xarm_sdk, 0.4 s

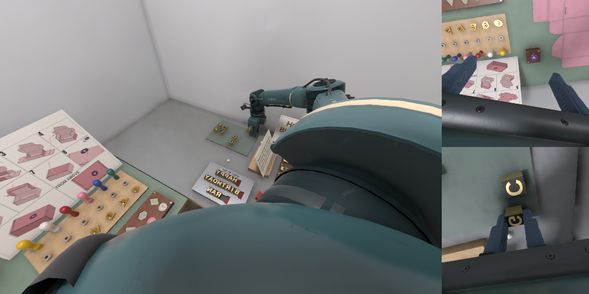R 407 -583 32, -13 -4 -99, 29 -96 0, 24. L 433 392 400, 0 0 -100, 0 100 0, 110. Base. Head -41 49. Camera 88 -51 594, 49 -43 -76, -66 -75 0
right.set_servo_cartesian([407.2, -583.3, 32.0, -180.0, 7.9, 16.7])
right.set_gripper_position(184)
left.set_servo_cartesian([432.9, 392.2, 400.2, 180.0, 0.0, -179.9])
left.set_gripper_position(850)
base.move(0.0, 0.0, 0.0)
head.move(-41.0, 49.0)

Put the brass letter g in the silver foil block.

right.set_servo_cartesian([407.1, -583.2, 49.0, -180.0, 7.9, 16.7])
right.set_gripper_position(1)
base.move(0.0, 0.1, 0.0)
